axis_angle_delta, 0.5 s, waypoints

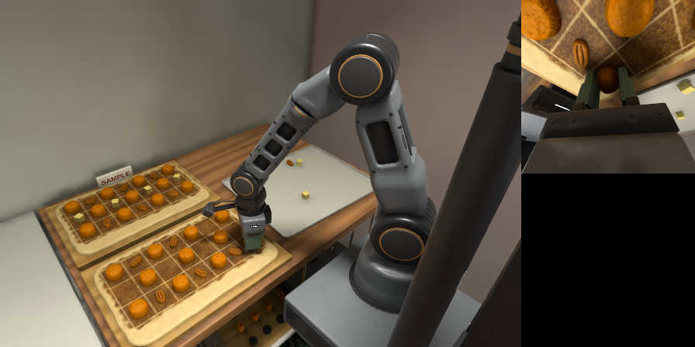R 358 137 42, 0 -1 -100, 87 -50 1, 32. Base. Camera -134 545 670, 62 -55 -56, -66 -75 1

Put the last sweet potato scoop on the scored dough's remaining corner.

position: 0.0 0.0 0.2; rotation: 0.76 0.11 -0.64 0.6; gripper: 4.5
base: 0.0 0.0 0.0
